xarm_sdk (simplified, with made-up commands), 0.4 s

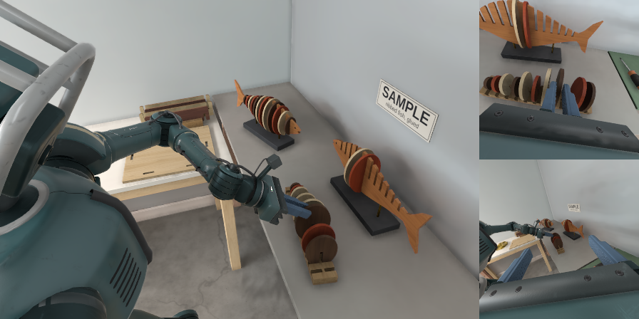R 333 -407 316, 53 84 -8, 84 -53 -2, 110. L 511 68 125, 79 -26 -55, -31 -95 0, 13. Base. Camera 204 -372 681, 27 75 -60, 91 -40 -8
right.set_servo_cartesian([333.2, -407.3, 315.7, -166.7, -85.0, 44.5])
right.set_gripper_position(850)
left.set_servo_cartesian([511.1, 67.8, 124.8, -179.7, -56.4, -18.4])
left.set_gripper_position(98)
base.move(0.0, 0.0, 0.0)

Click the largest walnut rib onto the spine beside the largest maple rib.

right.set_servo_cartesian([333.2, -407.2, 315.7, -166.9, -85.0, 44.6])
left.set_servo_cartesian([514.6, 66.8, 112.5, -179.7, -56.5, -18.4])
base.move(0.0, 0.1, 0.0)
